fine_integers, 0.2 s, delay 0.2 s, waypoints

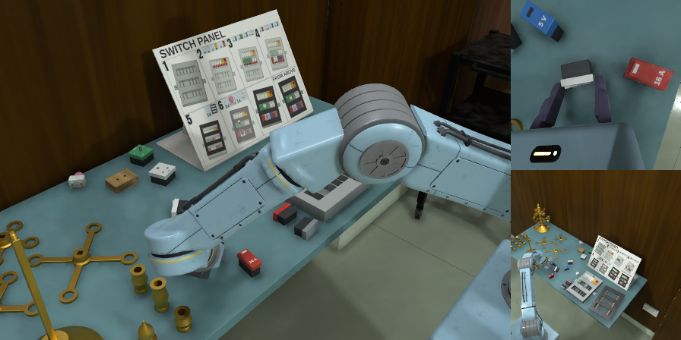R 545 329 840, 26 -63 -74, -92 -38 0, 48. Camera 52 750 1475, 57 -60 -57, -73 -69 0
54500,32917,83960,21631,-14455,8403,4768

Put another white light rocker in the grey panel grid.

54537,32902,83951,21778,-14493,8246,3268
